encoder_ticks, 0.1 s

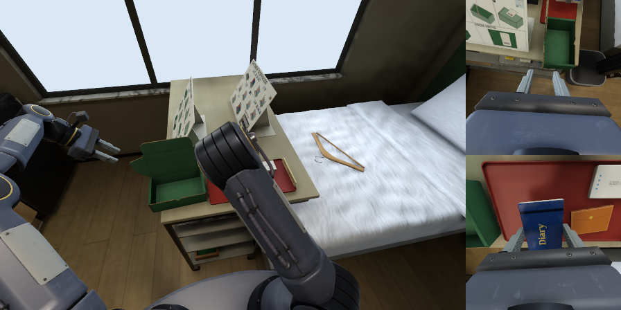R joints -45 63 -57 90 37 54 -20, 517 -128 73, 0 0 -100, 5 -100 0, 77. L joints 23 48 13 46 8 90 -103, 601 301 220, 2 -61 -79, -100 -3 0, 40. Torso joints 534. Base. Head -12 47. Camera 52 -15 728, 67 -14 -73, -21 -98 0
1541,2764,1394,3067,2467,2660,1818,77,2312,2597,2194,2573,2135,3067,876,40,534,0,0,2048,1911,2582

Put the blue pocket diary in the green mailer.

1534,2757,1381,3063,2465,2676,1818,74,2312,2596,2194,2573,2135,3068,876,40,534,0,0,2048,1911,2582
